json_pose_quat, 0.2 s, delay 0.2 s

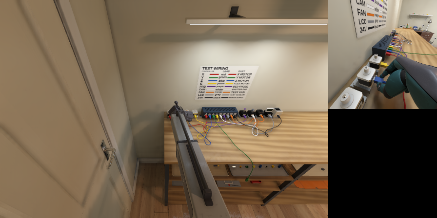R 821 -297 895, 52 -18 -84, -31 -95 1, 0, tips 14 38 121, 16 63 122, 7 33 71, -8 29 65, -17 31 57. Base. Camera 34 145 1704, 74 -23 -64, -30 -95 0
{"arm": {"position": [0.821, -0.297, 0.895], "rotation": [0.050, 0.947, -0.151, 0.280], "gripper": 0.000, "thumb": [0.014, 0.038, 0.121], "index": [0.016, 0.063, 0.122], "middle": [0.007, 0.033, 0.071], "ring": [-0.008, 0.029, 0.065], "little": [-0.017, 0.031, 0.057]}, "base": [0.000, 0.000, 0.000]}

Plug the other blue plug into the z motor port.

{"arm": {"position": [0.830, -0.297, 0.895], "rotation": [0.049, 0.947, -0.149, 0.281], "thumb": [0.020, 0.063, 0.109], "index": [0.020, 0.036, 0.113], "middle": [0.007, 0.033, 0.070], "ring": [-0.008, 0.028, 0.064], "little": [-0.016, 0.031, 0.058]}}
